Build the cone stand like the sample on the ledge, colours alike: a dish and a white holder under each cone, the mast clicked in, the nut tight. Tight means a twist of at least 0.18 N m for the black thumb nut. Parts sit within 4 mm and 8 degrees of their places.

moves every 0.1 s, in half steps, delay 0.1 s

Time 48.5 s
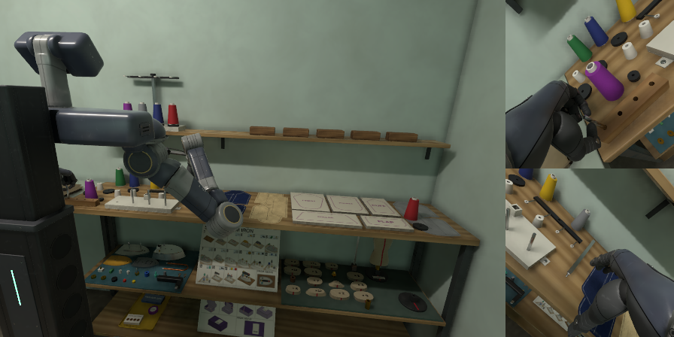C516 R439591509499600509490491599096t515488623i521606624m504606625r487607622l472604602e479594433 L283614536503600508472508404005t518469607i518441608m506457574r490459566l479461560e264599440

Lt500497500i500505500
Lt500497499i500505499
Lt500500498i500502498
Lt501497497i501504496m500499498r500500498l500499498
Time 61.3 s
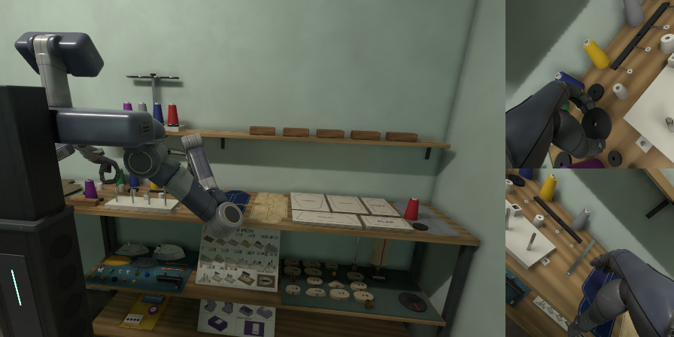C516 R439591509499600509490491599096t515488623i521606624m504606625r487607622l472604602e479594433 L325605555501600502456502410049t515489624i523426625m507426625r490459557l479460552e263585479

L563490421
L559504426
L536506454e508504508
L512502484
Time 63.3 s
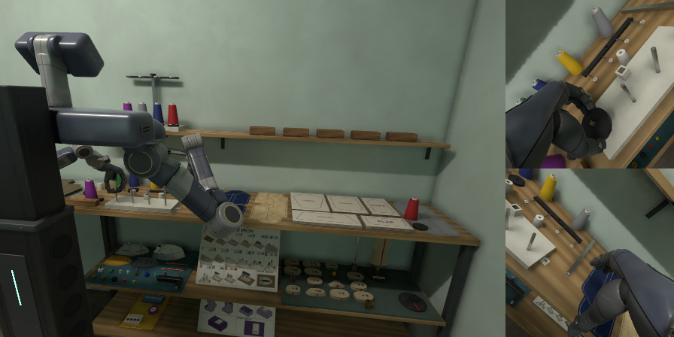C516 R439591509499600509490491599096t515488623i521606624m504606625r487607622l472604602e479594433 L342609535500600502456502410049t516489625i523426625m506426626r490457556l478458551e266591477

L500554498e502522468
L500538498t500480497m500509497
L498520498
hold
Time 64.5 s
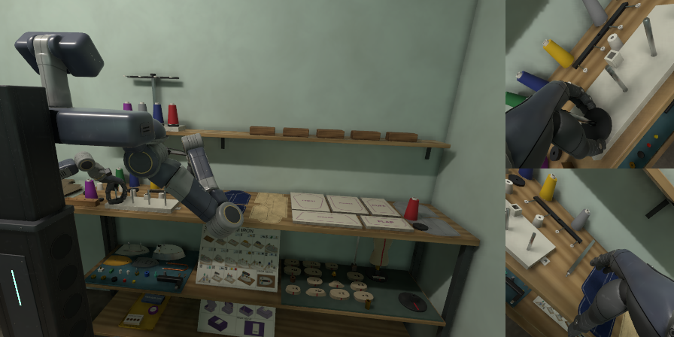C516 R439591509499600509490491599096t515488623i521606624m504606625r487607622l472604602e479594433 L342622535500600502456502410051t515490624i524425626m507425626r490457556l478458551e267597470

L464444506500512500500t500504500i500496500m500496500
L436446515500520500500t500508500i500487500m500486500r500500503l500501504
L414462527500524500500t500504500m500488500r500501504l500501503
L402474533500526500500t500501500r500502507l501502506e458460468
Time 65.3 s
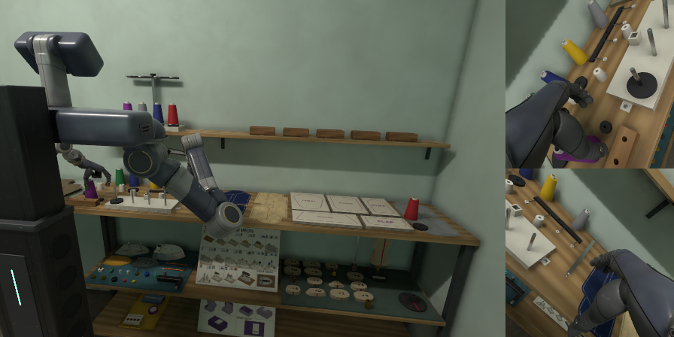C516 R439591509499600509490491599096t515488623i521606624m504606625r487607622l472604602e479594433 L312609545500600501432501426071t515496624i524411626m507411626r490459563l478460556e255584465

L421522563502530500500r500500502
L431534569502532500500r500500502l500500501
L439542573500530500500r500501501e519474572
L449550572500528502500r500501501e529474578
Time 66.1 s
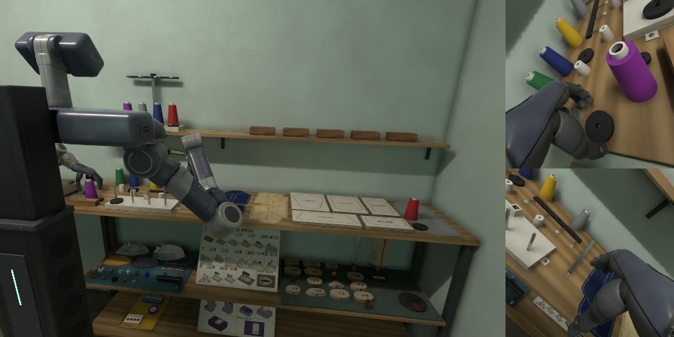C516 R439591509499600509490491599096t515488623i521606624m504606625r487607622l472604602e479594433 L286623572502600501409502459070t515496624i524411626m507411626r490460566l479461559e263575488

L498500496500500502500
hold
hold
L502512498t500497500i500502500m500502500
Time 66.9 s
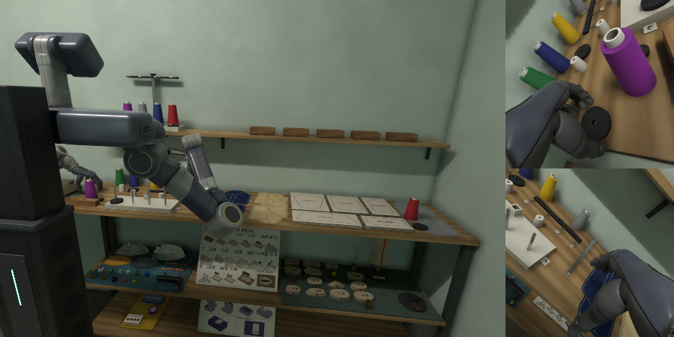C516 R439591509499600509490491599096t515488623i521606624m504606625r487607622l472604602e479594433 L285627572501600501408502460064t515493624i524414626m507415626r490460566l479461560e263576488

Li500505500m500505500
Lt500495500i500505500m500506500
Lt500495500i500505500m500506500
Lt500495500i500505500m500506500
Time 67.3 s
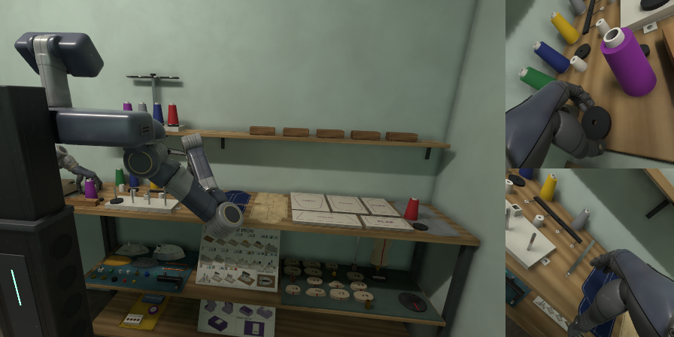C516 R439591509499600509490491599096t515488623i521606624m504606625r487607622l472604602e479594433 L285627572501600501408501460056t515491624i524419626m506421626r490460566l479461560e263576488

Lt500499500i500505500m500501500
Li500505500
Li500506500m500500499
Lt500496500i500502500m500503499
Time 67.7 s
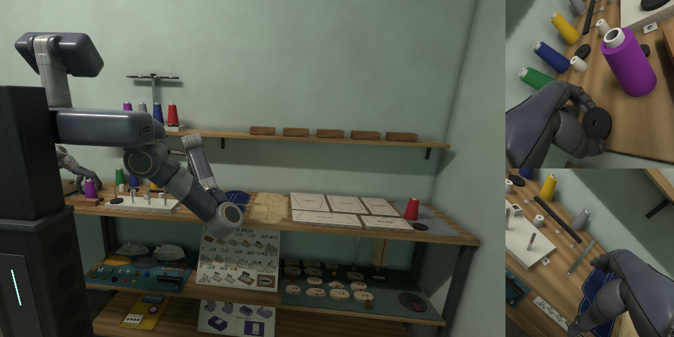C516 R439591509499600509490491599096t515488623i521606624m504606625r487607622l472604602e479594433 L285627572501600501408501460052t515490624i524424626m506423626r490460566l479461560e264576488

Lt500488499i499504499m500506498r500500498l500500498
Lt501482498i499506498m500509498r500500497
Lt501480498i499508498l501500497
Lt501480498i499509499m500509498r500500497
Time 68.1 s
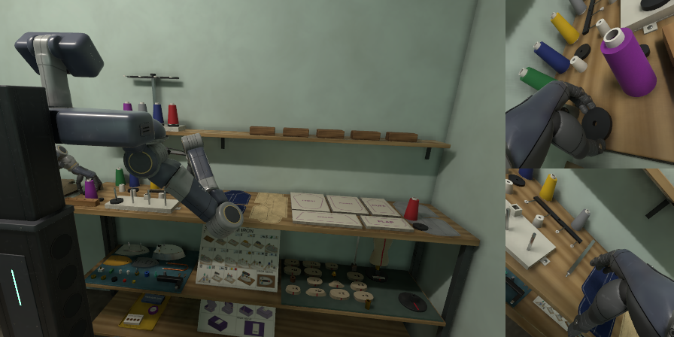C516 R439591509499600509490491599096t515488623i521606624m504606625r487607622l472604602e479594433 L285627572501600501408501460049t515489624i524426625m506425625r490460565l479461558e263576488

L502500498i499509499r500500497l501499497
Lr500500497
Lr500500497l500500498
Lt502480498r500500497l500500498
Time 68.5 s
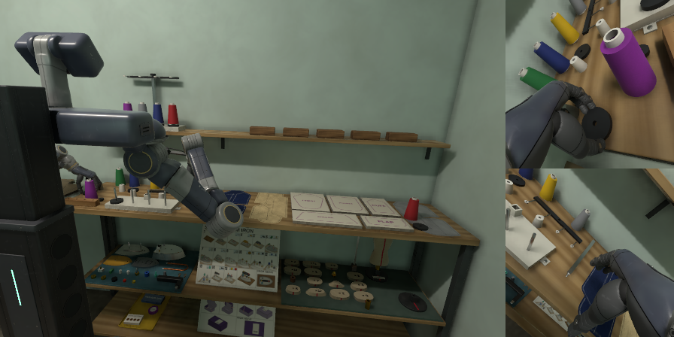C516 R439591509499600509490491599096t515488623i521606624m504606625r487607622l472604602e479594433 L285627572501600501408501460048t515489624i524426626m507425625r490460561l479460555e263576488

L502498498
L512478498
L526456496500502500500r499499498l500499498
L548446490500504500500
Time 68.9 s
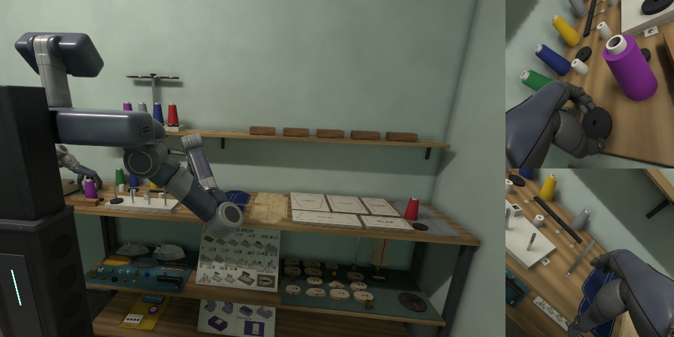C516 R439591509499600509490491599096t515488623i521606624m504606625r487607622l472604602e479594433 L287624572501600501408501460048t515489624i524426626m507425625r491460559l479460553e263576488

L570446481500506500500e494490498
L584450475498506500500r500499499l500499499e496490500
L588456473498506500500e502496504
L590462467500506498500e502500504
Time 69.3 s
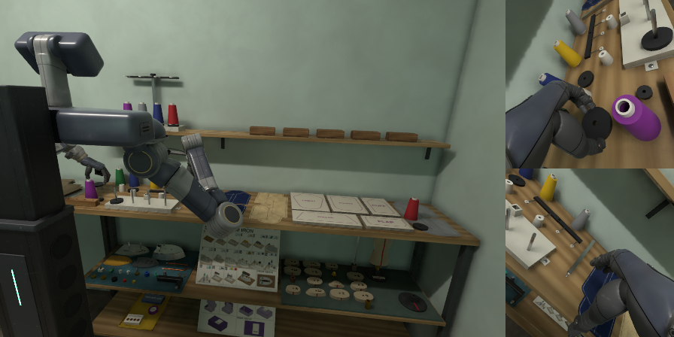C516 R439591509499600509490491599096t515488623i521606624m504606625r487607622l472604602e479594433 L300614569501600500407501464048t515489624i524426626m507425625r490459557l478459551e262574488

L590466461500506498500r500498499
L586468453500506500500
L584470449500506500500
L582474445500504498500e504500504
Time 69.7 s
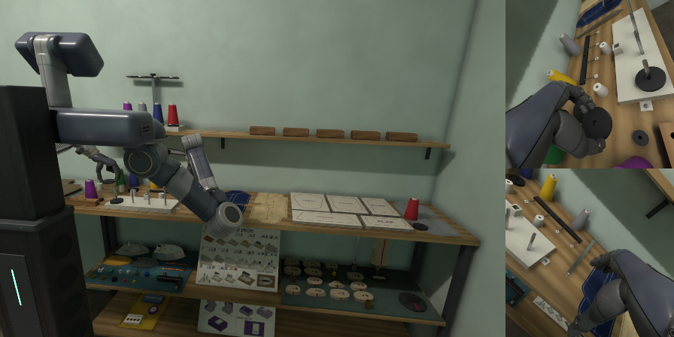C516 R439591509499600509490491599096t515488623i521606624m504606625r487607622l472604602e479594433 L322606559501600500405501469048t515489624i524426626m507425625r490457556l478458551e262575488

L584476443500504498500e504498506
L582478443500506498500e508498512
L582480443
L583484441500504500500
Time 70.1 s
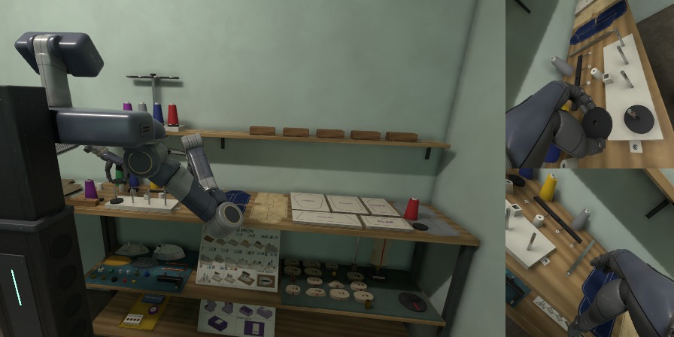C516 R439591509499600509490491599096t515488623i521606624m504606625r487607622l472604602e479594433 L341601547501600500404502472048t515489624i524426626m507425625r490457556l478458551e263574489

L583490439500506500500
L583504441500506498500e524502524
L574514447500504498500
L544512466
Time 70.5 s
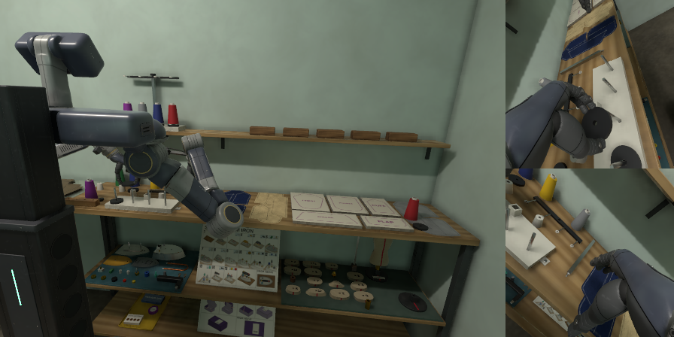C516 R439591509499600509490491599096t515488623i521606624m504606625r487607622l472604602e479594433 L359601535502600501403502476048t515489624i524426626m507425625r490457556l478458551e268575494

L514504486
hold
hold
hold
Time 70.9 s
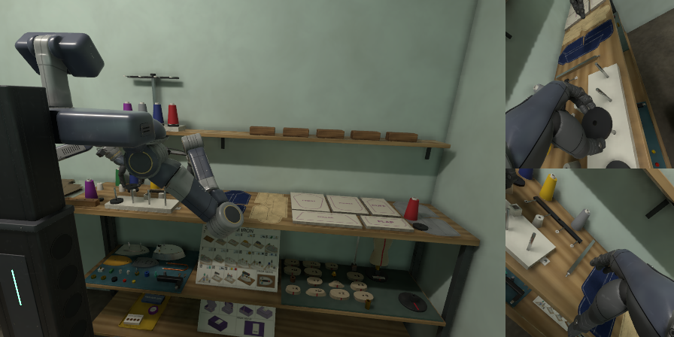C516 R439591509499600509490491599096t515488623i521606624m504606625r487607622l472604602e479594433 L363602532502600501403502476048t515489624i524426626m507425625r490457556l478458551e270576496

hold
L498500500
L496504502
L494508504
L496510502
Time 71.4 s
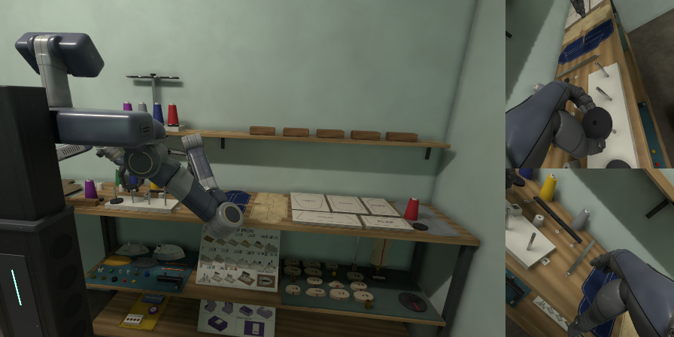C516 R439591509499600509490491599096t515488623i521606624m504606625r487607622l472604602e479594433 L362602532502600500403502476048t515489624i524426626m507425625r490457556l478458551e270576495

L498510498
L498510498
L500508498
hold
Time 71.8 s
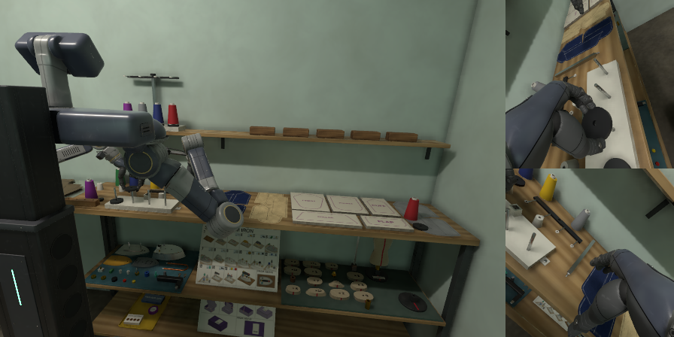C516 R439591509499600509490491599096t515488623i521606624m504606625r487607622l472604602e479594433 L362605533502600500403502476048t515489624i524426626m507425625r490457556l478458551e270577494

hold
hold
L498516498
L498534498
L498552498
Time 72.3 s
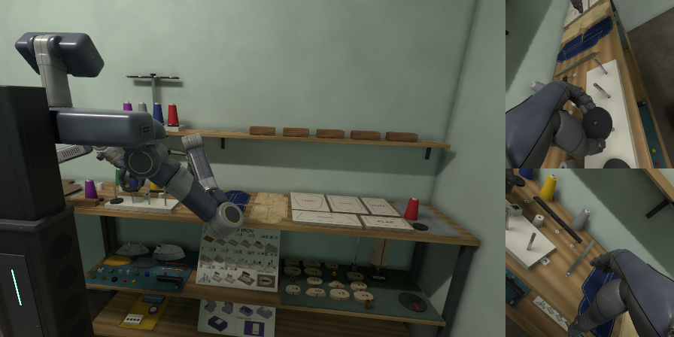C516 R439591509499600509490491599096t515488623i521606624m504606625r487607622l472604602e479594433 L362607532502600500403502476048t515489624i524426626m507425625r490457556l478458551e270579494

L500562498e502526480
L500556498
L498540498
L498520498
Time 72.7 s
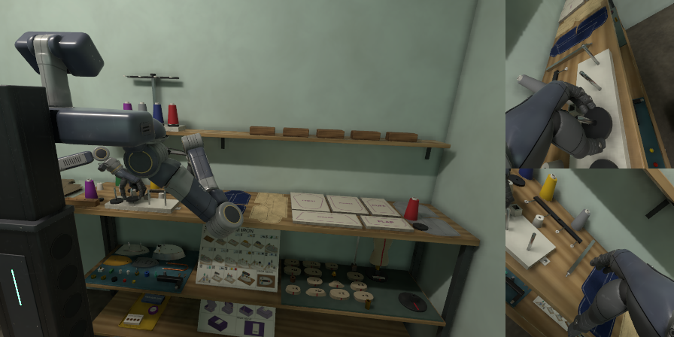C516 R439591509499600509490491599096t515488623i521606624m504606625r487607622l472604602e479594433 L362618532502600500403502476048t515489624i524426626m507425625r490457556l478458551e270584490

hold
hold
hold
L500500498t501485499i499507499m500506499
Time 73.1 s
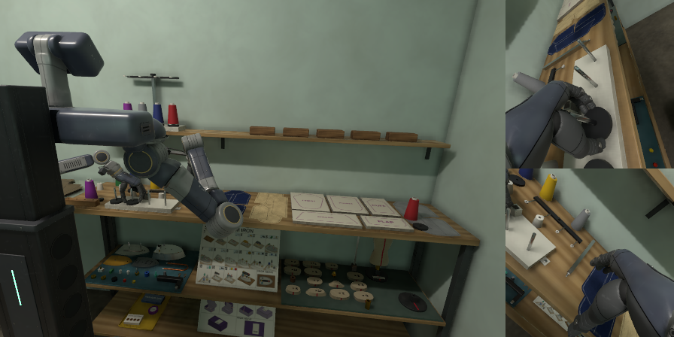C516 R439591509499600509490491599096t515488623i521606624m504606625r487607622l472604602e479594433 L362621532502600500403502476048t515489624i524426626m507425625r490457556l478458551e270586489

Lt500495500i500502500m500502500
Lt500501500i500499500m500499500
L498494500t500502500i500498500m500498500
L494468504500494500500t500503500i500497500m500497500
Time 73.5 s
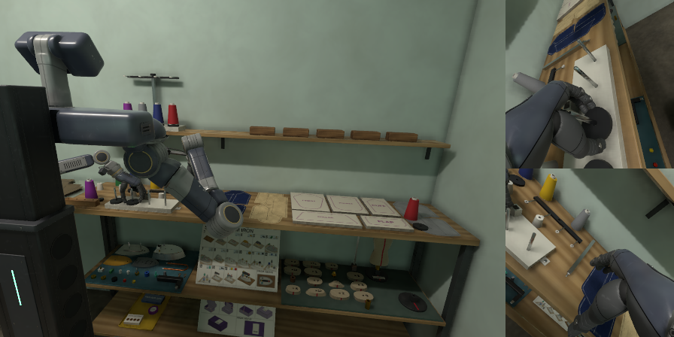C516 R439591509499600509490491599096t515488623i521606624m504606625r487607622l472604602e479594433 L362621532502600500403502476050t515490625i524425626m507424626r490457556l478458551e270586489

L490442512502484500500t500504500i500496500m500496500
L482448536502474500500t500509500i500487500m500488500r500502504l500501504
L475470560500468500500t500505500r500501504l500501503
L469490574498466498500t500502500r500502507l501502506e500484512
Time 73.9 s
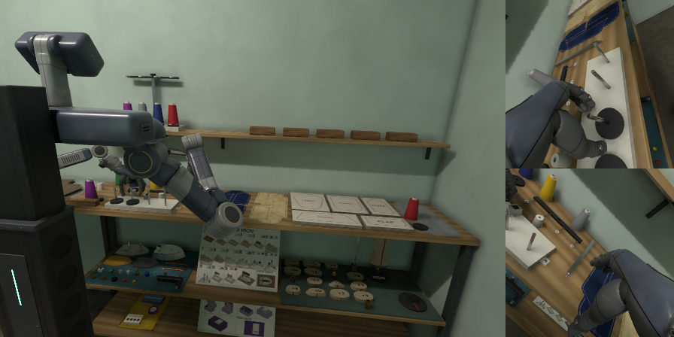C516 R439591509499600509490491599096t515488623i521606624m504606625r487607622l472604602e479594433 L360614535502600502405502468057t515493625i524421626m507421626r490457556l478459551e269582491

L465502578500466500500l500501503
L463510580500466500500t500499500r500500504l500500503
L463512580500466500500t500499500r500500502l500500502
L461516578502464500500r500500502
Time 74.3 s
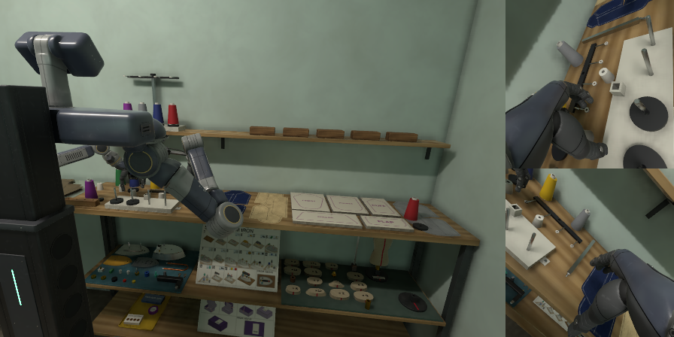C516 R439591509499600509490491599096t515488623i521606624m504606625r487607622l472604602e479594433 L352613554502600501418502442071t515497625i524411626m507411626r490460563l478460557e270580493

L461518578502464500500r500500502l500500502e510494514
L461522578502466500500r500500502l501500501
L461526578502466502500l501500501
L463534574500464502500
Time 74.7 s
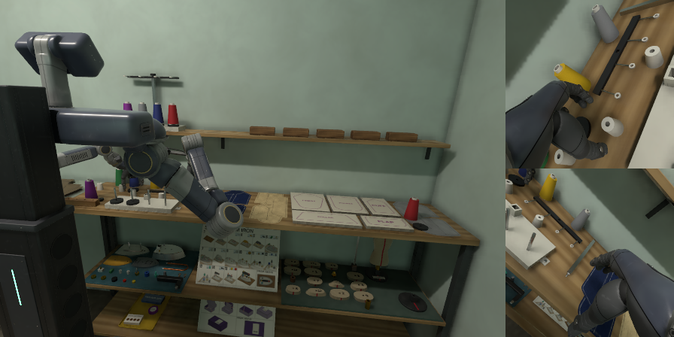C516 R439591509499600509490491599096t515488623i521606624m504606625r487607622l472604602e479594433 L345616569501600501434502425071t515496625i524410626m507411626r490459565l478460559e273579496

L469536564500468500500
L482524536502480500500
L494508510
hold
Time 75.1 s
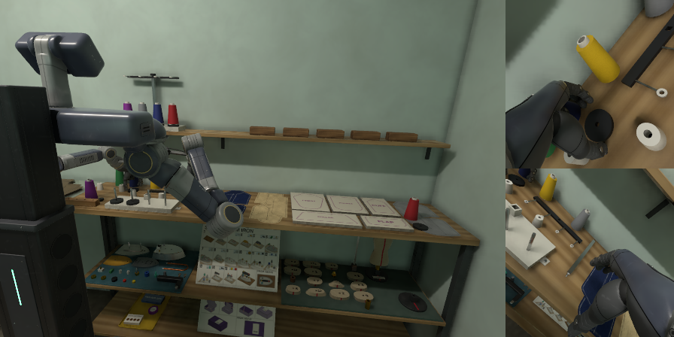C516 R439591509499600509490491599096t515488623i521606624m504606625r487607622l472604602e479594433 L338623585501600501454501411071t515496625i524410626m507411626r490459566l479461559e277580499

hold
L500498498500500500500
hold
L498506498t500496500i500503500m500505500
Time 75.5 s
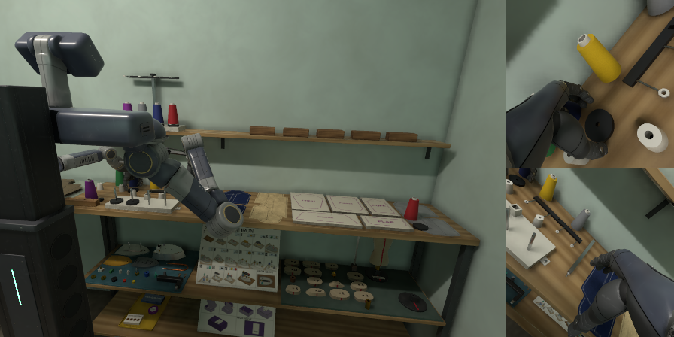C516 R439591509499600509490491599096t515488623i521606624m504606625r487607622l472604602e479594433 L338624585500600502455502411071t515496625i524410626m507411626r490459566l479461559e277580499

L498520498e502504498
L498522500t500496500m500505500e502504498
L500510500500500498500t500496500i500503500m500505500
L500502498t500496500i500503500m500505500
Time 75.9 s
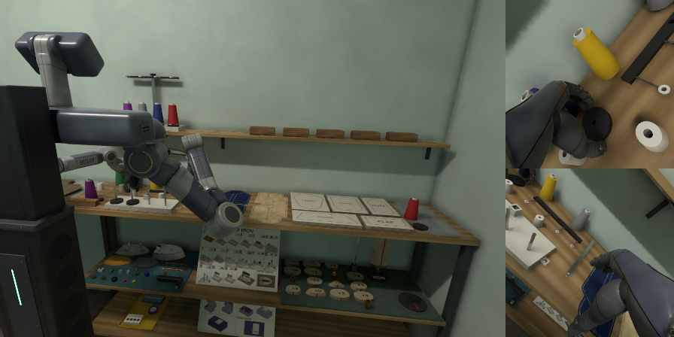C516 R439591509499600509490491599096t515488623i521606624m504606625r487607622l472604602e479594433 L337627585500600502455502411063t515493625i524413626m507416626r490459566l479461559e278581499

Li500503500m500505500
L500502498i500503500m500505500
Lt500495500i500504500m500506500
Li500504500m500506500
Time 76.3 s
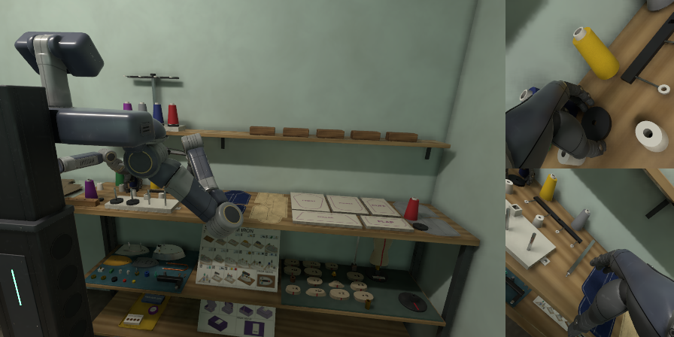C516 R439591509499600509490491599096t515488623i521606624m504606625r487607622l472604602e479594433 L337627585501600501455502411058t515492624i524416626m507421626r490459566l479461559e278581499

Li500504500m500506500
Lt501500500i500505500m500500499
Li500506500
Li500506500
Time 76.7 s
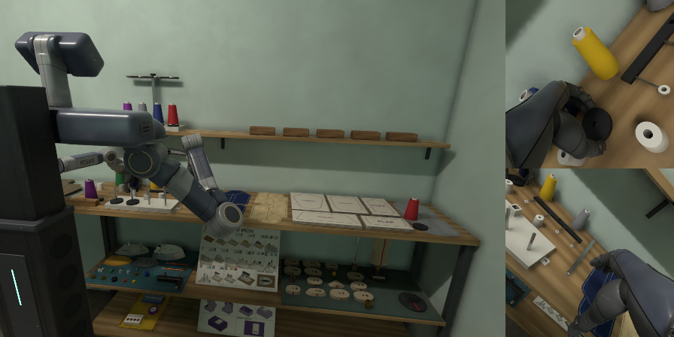C516 R439591509499600509490491599096t515488623i521606624m504606625r487607622l472604602e479594433 L338627585501600501455502411053t515492624i524422626m506425626r490459566l479461559e278581499

Li500506500
hold
Lt501492500i499504499m500502500r500500499
Lt501485499i499506498m500506499r500500497l500500498
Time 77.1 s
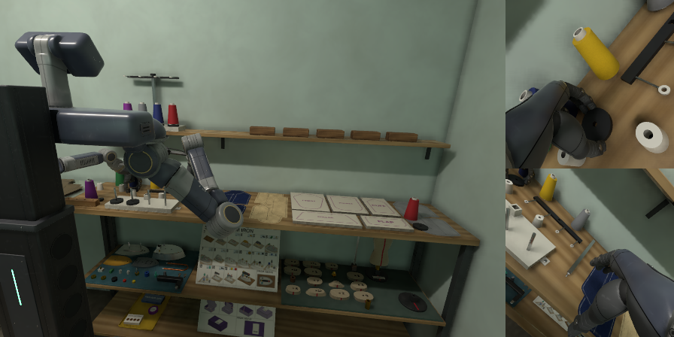C516 R439591509499600509490491599096t515488623i521606624m504606625r487607622l472604602e479594433 L338627585501600501455502411052t515492624i524427626m507424625r490459566l479461559e278581499

Lt502479498i499509498m500508498
Lm500506498r500500497l501500497
Lt502479498i499510498m499507498r500500497
Ll501500498
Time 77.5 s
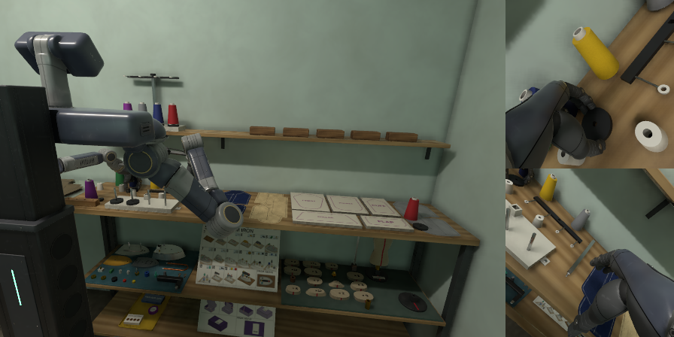C516 R439591509499600509490491599096t515488623i521606624m504606625r487607622l472604602e479594433 L337627585501600501455501411049t515490624i524427626m507427624r490459563l479461557e278581499

Lr500500497l500500498
L502490496m500507499l500500498
L506468492
L516448478i499511498r500499497l500499498
L534440458
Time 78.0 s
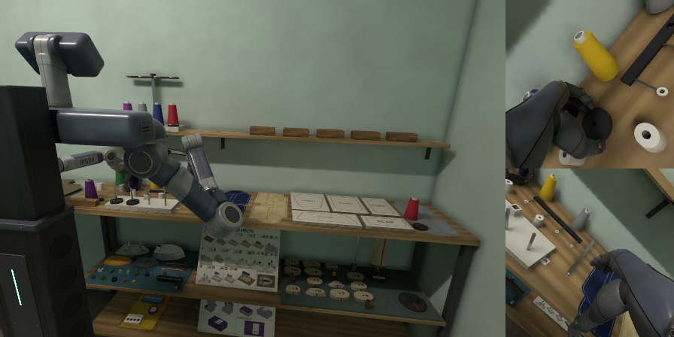C516 R439591509499600509490491599096t515488623i521606624m504606625r487607622l472604602e479594433 L338624585501600501455502411048t515490624i524427625m506427625r491460560l479460554e277580499

L546442444e494482506
L553450436t501480498r499499498l500499498e498482508
L555458432498500500500
L557464430
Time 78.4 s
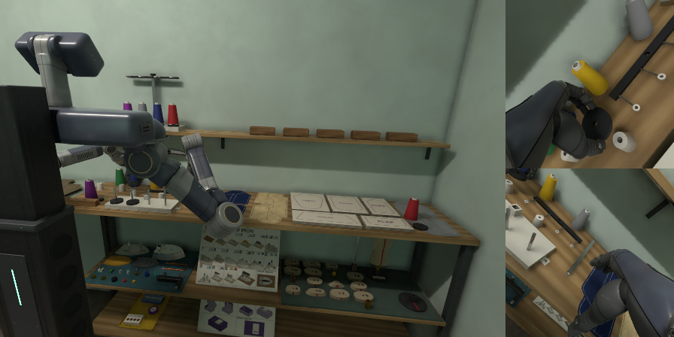C516 R439591509499600509490491599096t515488623i521606624m504606625r487607622l472604602e479594433 L347612574501600502455502410048t515490624i524427626m506427625r490459557l479459552e276577500

L557466428
L557468426
L557470426e522486522
L559474426
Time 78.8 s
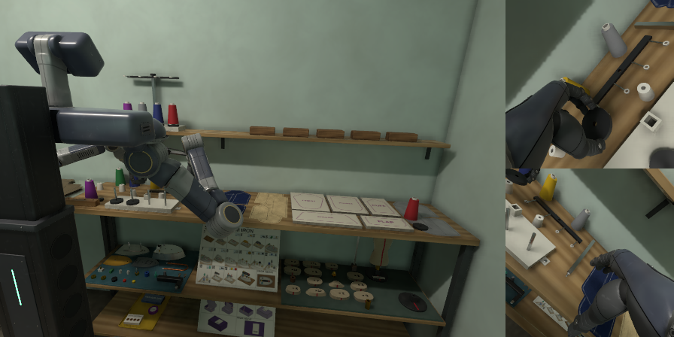C516 R439591509499600509490491599096t515488623i521606624m504606625r487607622l472604602e479594433 L360605558501600501456502410048t514490624i524427626m506427625r490458556l478459551e278576502

L559480426
L559482426
L559492424
L559506426e552500522
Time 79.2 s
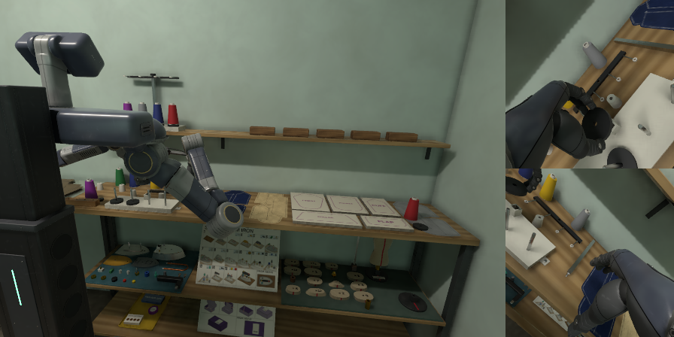C516 R439591509499600509490491599096t515488623i521606624m504606625r487607622l472604602e479594433 L373600542501600501456502410048t514490624i524427626m506427625r490458556l478459551e286574508

L542514444e542502514
L518508472e520500506
Le506502500
L498498500500500500500
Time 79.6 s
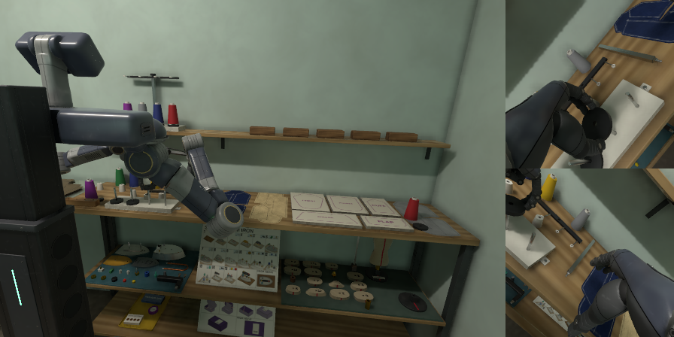C516 R439591509499600509490491599096t515488623i521606624m504606625r487607622l472604602e479594433 L382602531501600501456502410048t514490624i524427626m506427625r490458556l478459551e294574511

hold
hold
L498500496
L494504496
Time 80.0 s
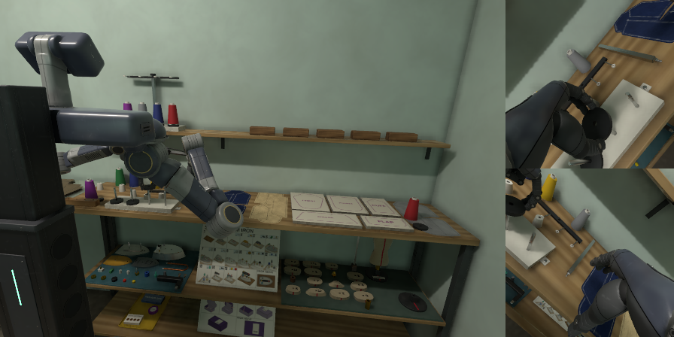C516 R439591509499600509490491599096t515488623i521606624m504606625r487607622l472604602e479594433 L382602531501600501456501410048t514490624i524427626m506427625r490458556l478459551e294574511

L492508496
L494510498
L498510498
L500510498
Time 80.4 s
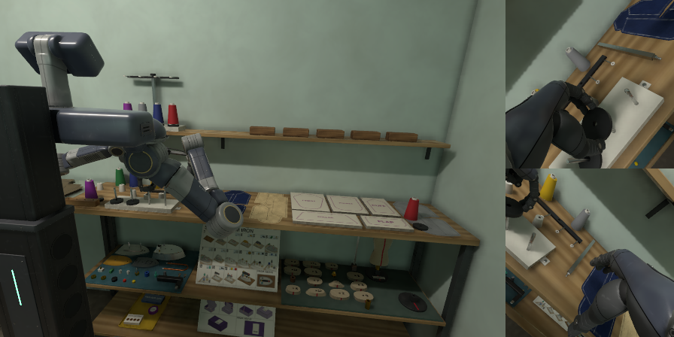C516 R439591509499600509490491599096t515488623i521606624m504606625r487607622l472604602e479594433 L381604531501600501456501410048t514490624i524427626m506427625r490458556l478459551e293576510

L500508498
L498504498
hold
hold
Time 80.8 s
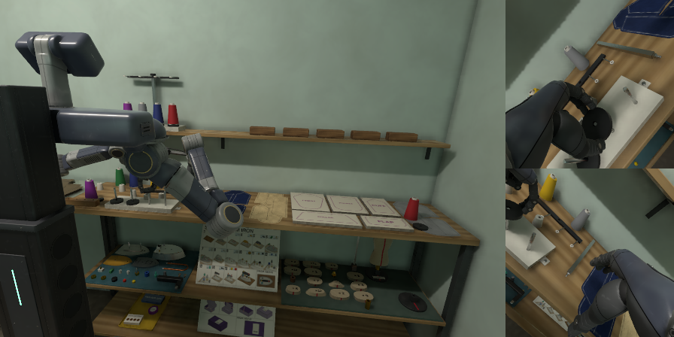C516 R439591509499600509490491599096t515488623i521606624m504606625r487607622l472604602e479594433 L381605531501600501456501410048t514490624i524427626m506427625r490458556l478459551e293577509

hold
L498514498
L498534498
L498552498t503480498i498511498m500508498r500499499e490522486
L498562500e490524482
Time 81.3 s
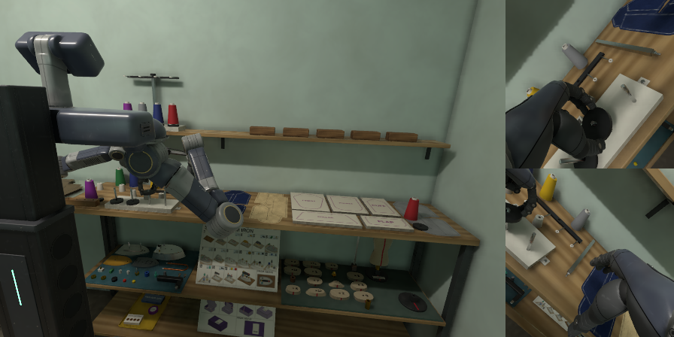C516 R439591509499600509490491599096t515488623i521606624m504606625r487607622l472604602e479594433 L381609531501600501455501410048t514490624i524427626m506427625r490458556l478459551e292579508

L498554500e492524482
L498540498e494518488
L498522498
hold
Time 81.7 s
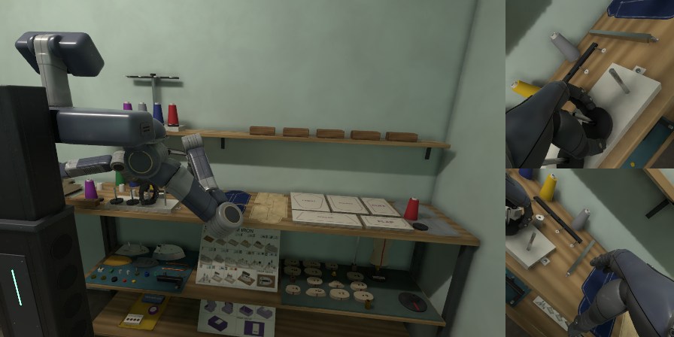C516 R439591509499600509490491599096t515488623i521606624m504606625r487607622l472604602e479594433 L381621531501600501456501410048t515490625i524427626m506427625r490457556l478459551e291583505

hold
Lt500480498
hold
hold
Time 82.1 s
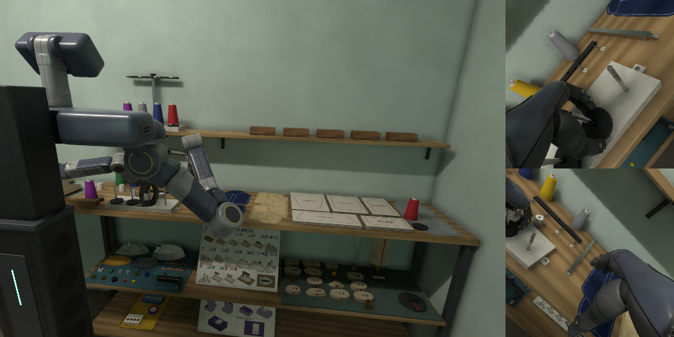C516 R439591509499600509490491599096t515488623i521606624m504606625r487607622l472604602e479594433 L381621531501600501456501410048t515490625i524427626m506427625r490457556l478459551e291584505

hold
hold
hold
hold
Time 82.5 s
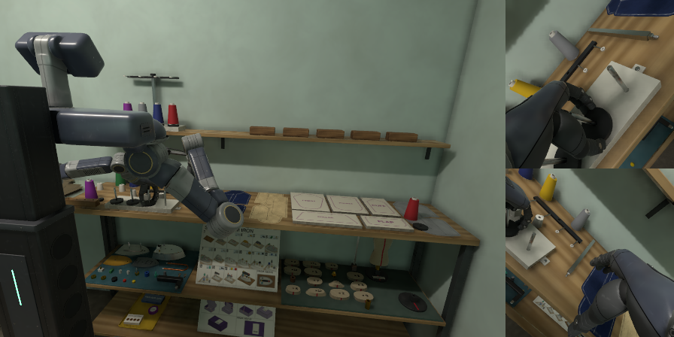C516 R439591509499600509490491599096t515488623i521606624m504606625r487607622l472604602e479594433 L381621531501600501456501410048t515490625i524427626m506427625r490457556l478459551e291584505

hold
R462482510494510500500 L498500498t500488499i499507499m500505499
R426466521490522500500e543412640 Lt500498500i500501500m500501500
R410458529490526498500e539368668 Lt500501500i500499500m500499500
R416462525490524498500e511358654 L496494500t500502500i500497500m500497500
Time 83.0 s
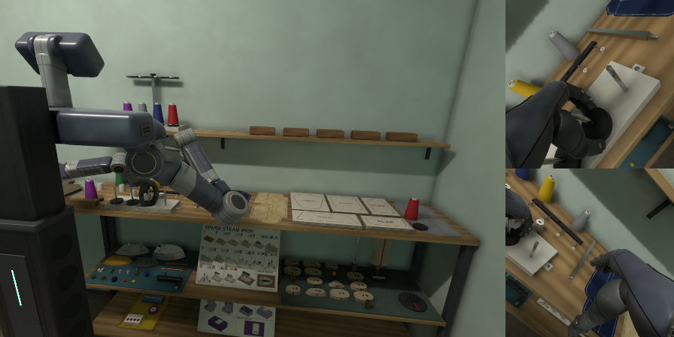C516 R432588511499600505498495600096t515488623i521606624m504606625r487607622l472604602e484586448 L381621531501600501456501410049t515490624i524427626m506427625r490457556l478459551e291584505

R446474512494516500500e497408592 L488468496500496500500t500503500i500496500m500496500
R480490502 L478438492500492500500t500505500i500492500m500491500r500501502l500501501
L458426488500488500500t500508500i500486500m500487500r500503503l501502503
L438428485500484500500t500503500r500502506l500502505
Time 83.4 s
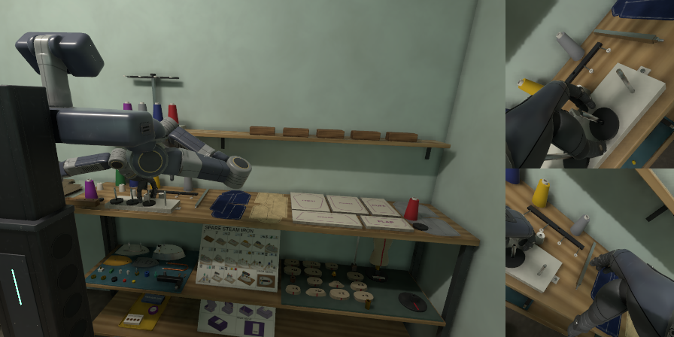C516 R420583515501600500510500600096t515488623i521606624m504606625r487607622l472604602e486566469 L378615531501600501458501409057t515494625i524422626m506422625r490458556l478459551e290581506

L424434487500484500500t500499500r500501504e454478488
L416440487500484502500r500500503e450474486
R498498498 L414444485498482502500r500499504l500499503e450478480
L416444483498482500500i500500499e450480476
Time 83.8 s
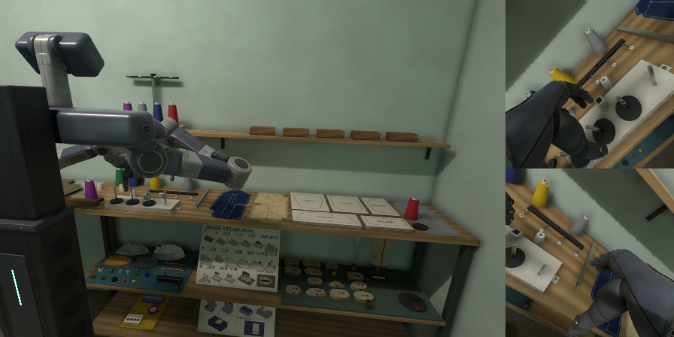C516 R420583515500600500510500600096t515488623i521606624m504606625r487607622l472604602e486566469 L366602528501600501468502405071t515497625i524410626m506411625r490460561l478461555e281577503

L414446483498482500500r500499503l501500502e442462472
L412448483498482502500r500500502l501500501e426434465
L412448485500482502500l501500501e414412451
L418454485500484500500r500501501l500500501e428428441
